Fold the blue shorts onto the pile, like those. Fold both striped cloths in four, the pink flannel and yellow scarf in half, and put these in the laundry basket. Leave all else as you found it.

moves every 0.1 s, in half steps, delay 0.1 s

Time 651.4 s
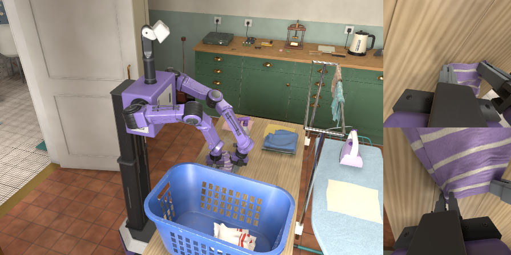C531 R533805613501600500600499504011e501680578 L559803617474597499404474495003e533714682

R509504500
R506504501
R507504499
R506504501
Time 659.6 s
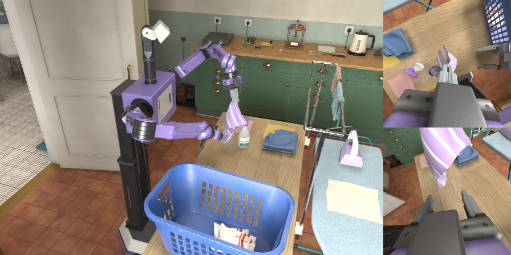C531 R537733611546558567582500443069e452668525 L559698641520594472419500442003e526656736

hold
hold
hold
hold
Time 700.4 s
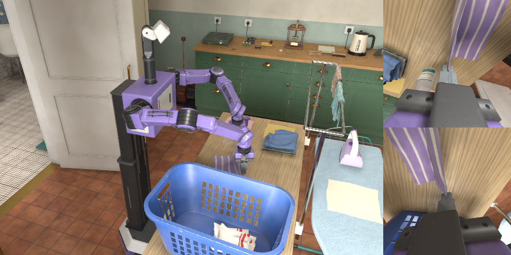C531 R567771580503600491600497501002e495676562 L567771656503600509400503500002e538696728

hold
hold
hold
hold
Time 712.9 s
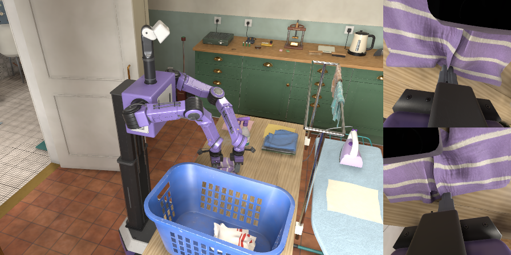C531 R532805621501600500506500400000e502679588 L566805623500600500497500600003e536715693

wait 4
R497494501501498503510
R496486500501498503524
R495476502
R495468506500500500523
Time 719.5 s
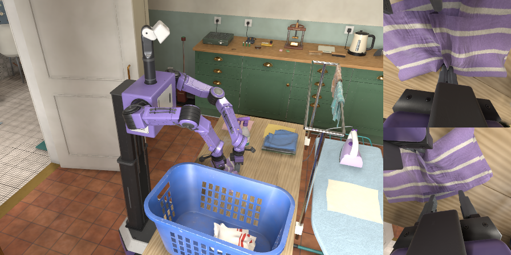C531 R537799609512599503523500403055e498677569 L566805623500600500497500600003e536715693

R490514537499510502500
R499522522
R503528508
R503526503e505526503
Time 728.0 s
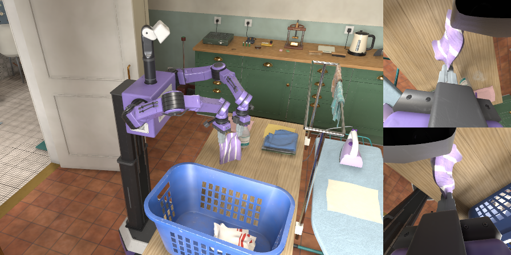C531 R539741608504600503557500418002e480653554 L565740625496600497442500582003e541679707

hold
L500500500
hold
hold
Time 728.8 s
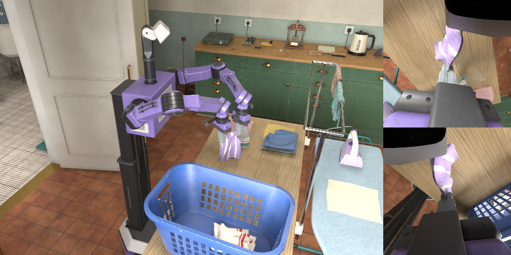C531 R539740608504600503558500418002e480653554 L564740625496600497442500582003e541679707

hold
hold
hold
hold
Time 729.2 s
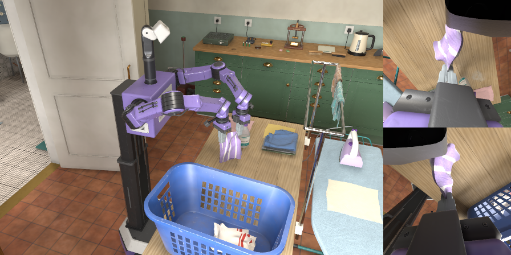C531 R539740608504600503558500418002e480653554 L564740625496600497442500582003e541679707

hold
R500488500500502500500 L496488500499488502500
R499476497503506499500 L492476503500478504500
R498466495503510499500 L489468504500470504500
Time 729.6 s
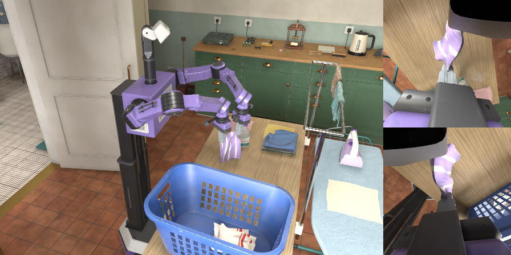C531 R540739608504600503557500418002e480653554 L564739625496600497439500579003e541679707

R495466496504510500500 L489466504500468504500
R498466495504510500500 L488466501498468504500e496480509
R498466495504510500500 L488466501498468504500e496482509
R500468496503510499500 L490466502500466504500
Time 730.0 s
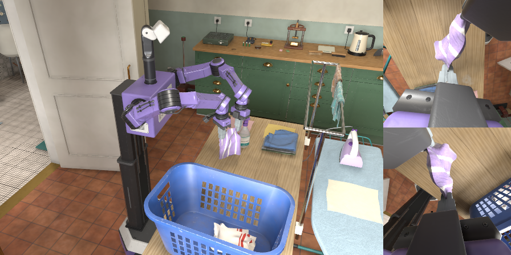C531 R539732606506600506551502414002e476649552 L562732626494600495423499563003e539673709

R499466497503512499500 L489466504500466504500
R497466497505512498500 L488464503500466504500
R497464497505512498500e481492489 L486464502498464504500
R498464495504512500500e483494490 L487462500497464505500
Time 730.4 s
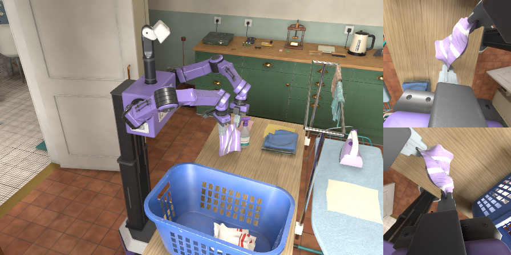C531 R539727606507599508545504411002e473647552 L560726627493599493412497547003e538669710

R498464495504512500500 L486464502499462506500
R499464497504512500500 L488464503499462506500
R499464497504512500500 L488464503500462504500
R498464499504516500500 L488462503500460504500
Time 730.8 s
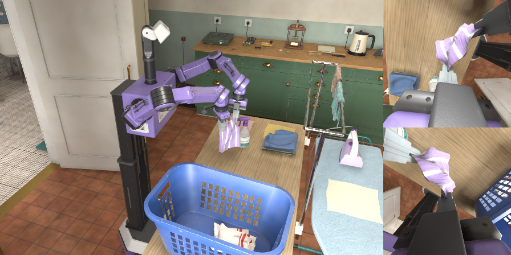C531 R539719605508599510537507407002e469645550 L557719627491599490402494521003e535663712

R499462497504518502500 L486462502500460504500e488474508
R499464497503518503500 L485462500502460505500e489476506
R499464497503518503500 L487464500502460505500
R498466499503518503500 L487464500502460505500
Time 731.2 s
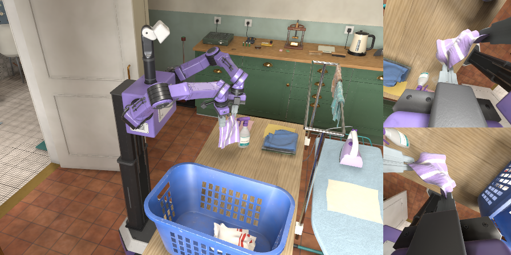C531 R538713605508599511527509404002e467643551 L555713627491599489400491498003e534659713

R498464499503518503500 L487466500502460505500
R497464501503518503500 L487466500503460503500
R496464500503518503500e490490507 L487466500503460503500
R496468498503518503500e491492505 L487466500501462503500
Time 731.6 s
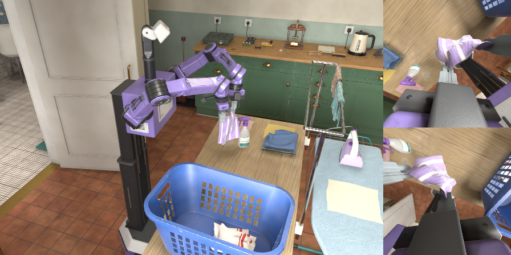C531 R538705605507599512514511402002e464639553 L552705627492599488406488469003e529651713

R498468499503518503500e491492505 L487468500501462503500
R498468499503516503500 L487468500501462503500
R497470501503516503500 L487470500502464505500
R498470499501516503500 L488470501502464505500
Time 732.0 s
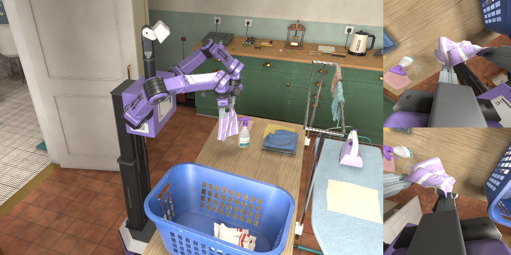C531 R538700605507599514503513401002e462637554 L550699627493599486416487447003e526646714

R496472498501516503500 L489472499503466503500e485482500
R496474498501516503500 L489472499501466503500
R496474498503516503500 L491474500503466503500
R496476498502516505500 L492474503503466503500
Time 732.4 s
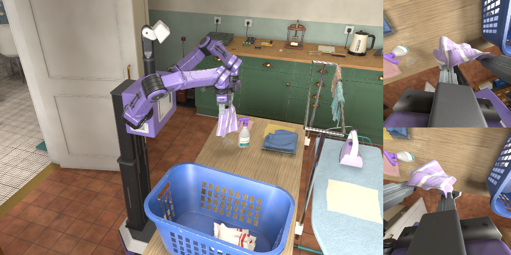C531 R537695605507599514494515401002e461636555 L548695627493599486428485433003e523644714

R497476497500514504500 L492476503503466503500
R497476497500514504500 L492476503502466501500
R497478497501514503500 L494478504502468501500
R497486497 L498486504502478501500
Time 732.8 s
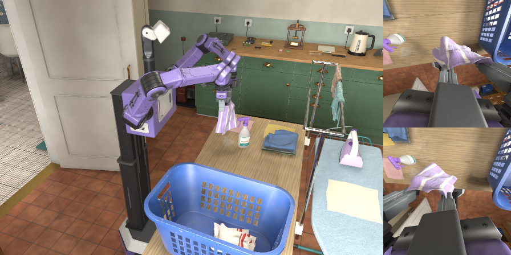C531 R537690605506599515485516403002e460634557 L545690626494599485445484418004e519639713

R497494497499506502500
L505500504
hold
hold
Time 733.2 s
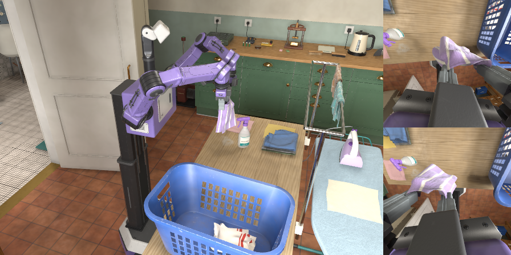C531 R537689605506599516483517403002e459633558 L545689626494599485448484416004e518638713

hold
hold
hold
hold
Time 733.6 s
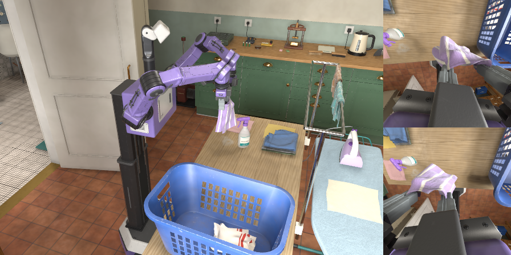C531 R537689605506599516483517403002e459633558 L545689626494599485448484416004e518638713

hold
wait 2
R499500497500502500500 L504500502500496500500
R500500500503502499500 L503500499497496501500
R502502501503502497500 L503500497496498500500
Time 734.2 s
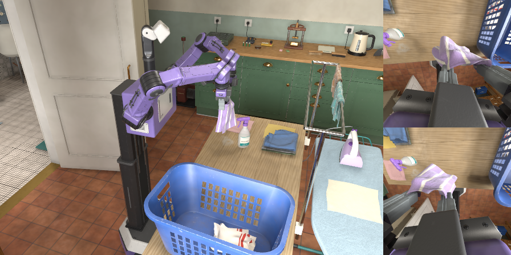C531 R537689606506598516483517403002e459633557 L544689626493598484449483416003e518638713

R501502503505502498500 L503502497496498500500
L503502499
hold
hold
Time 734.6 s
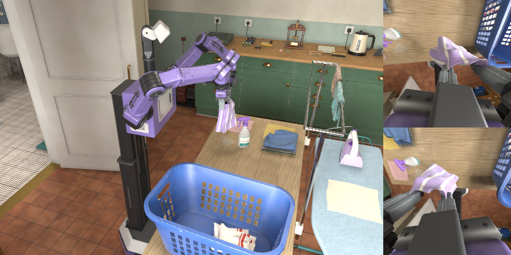C531 R537689606507598519482520404002e459634557 L545689625493598481450480416003e518638714

hold
hold
hold
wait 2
B500500498
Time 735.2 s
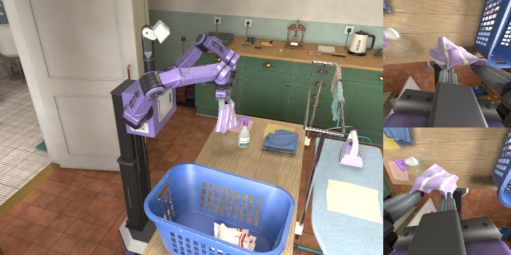C531 R537689606507598519482520404002e459634557 L545689625493598481450480416003e518638714

B500500494
B499500488
B499500481
B499500474
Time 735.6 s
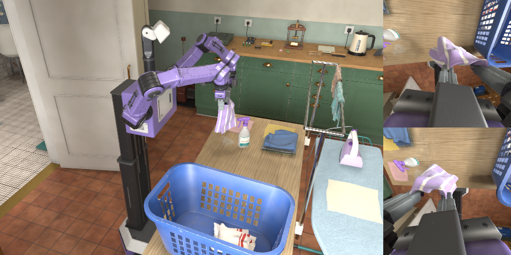C531 R536689603508598519479520404002e456634556 L543689622492598481447480418003e520638711

R498500495 L500500500 B499500468
B498500463
B498500458
L500500500 B497500453
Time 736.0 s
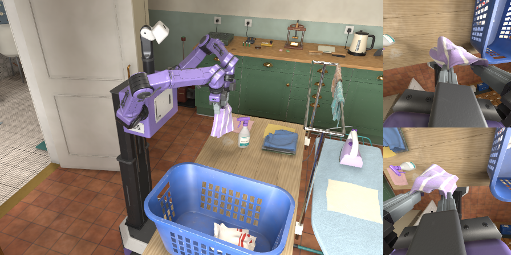C531 R529689592510598518469520407002e444634554 L538689610490598482438480424003e525638702

R496500498 B497500447
B497500442
B497500438
R497502497 B497500434
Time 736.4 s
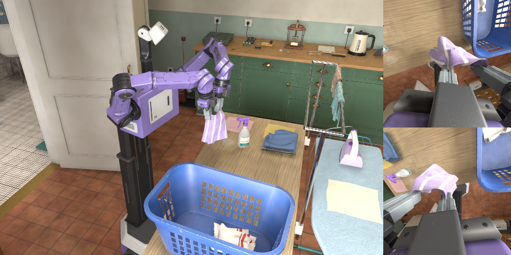C531 R517689579512598516455520413002e431634554 L530689595488598484428480434003e529638690

B497500430
B496500426
R496500498 B496500424
L500500500 B496500421
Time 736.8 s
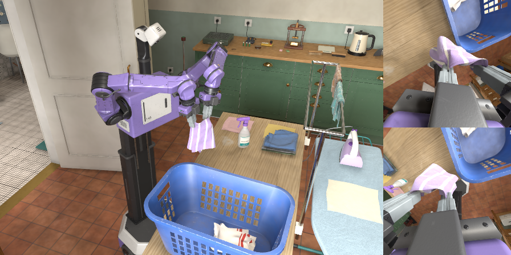C531 R495689562516598513436520426002e402634559 L511689574484598488414480453003e533638664

B496500419
B496500416
B496500415
L502500501500502500500 B496500414
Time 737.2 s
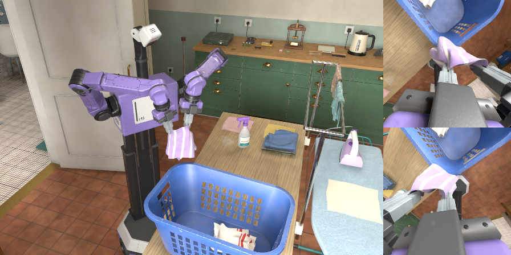C531 R468689550519598509419520445002e378634570 L487689558482598492405480476003e531638639

B496500414
B495500414
B495500415
B496500415
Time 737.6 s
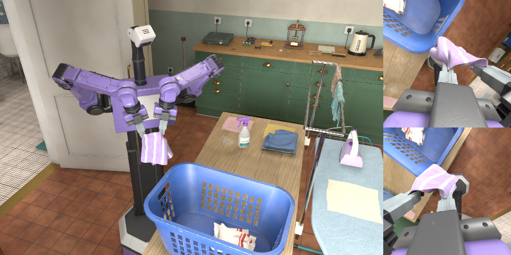C531 R443689545520598504409520464002e361634583 L462689549480598497402480498003e525638621

B496500417
B496500419
B496500421
L504500500 B496500424
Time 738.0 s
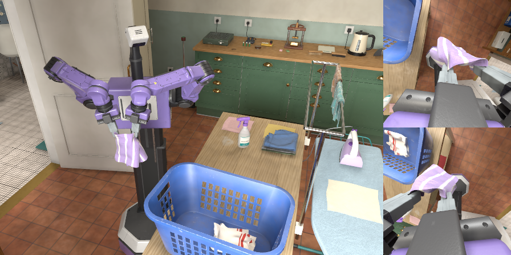C531 R410689547521598499403520491002e341634609 L431689546480598502405480525003e509638595

B496500427
B496500431
B497500435
B497500440
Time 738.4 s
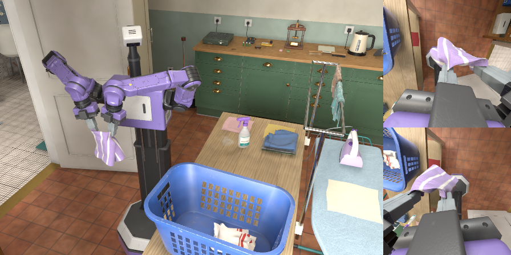C531 R387689555520598494403520511002e332634630 L407689549481598506413480545003e493638581

B497500444
B497500449
B498500455
B498500461
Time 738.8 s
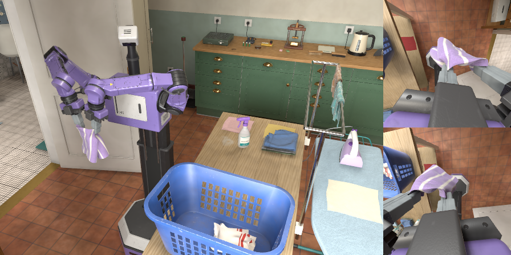C531 R371689564519598491406520526002e329634646 L390689555482598509421480558003e480638573

R501502498 L504502495 B498500466
B498500471
B499500477
L503500497 B499500484
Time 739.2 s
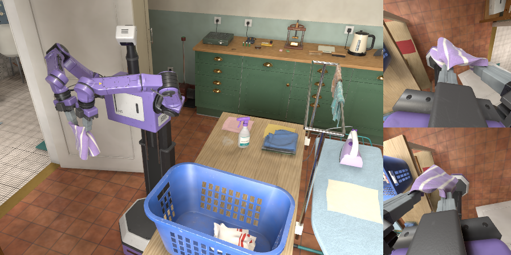C531 R363689570518598490408520535002e328634656 L380689559483598511426480565003e472638569

R500500500 L503500497498498499500 B499500491
B500500496
R502500501 B505500499
L503502497500500500500 B515500500
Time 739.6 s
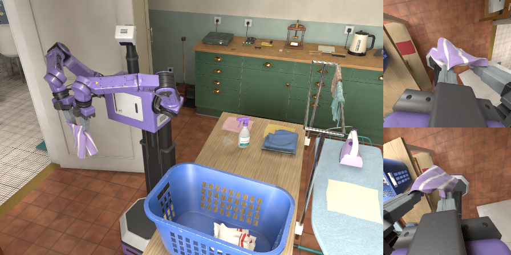C531 R361689571518598489409520536002e328634657 L379689560483598510427481566003e470638568

B526500501
R493506492502500501500 B536500502
B544500503
B552500502
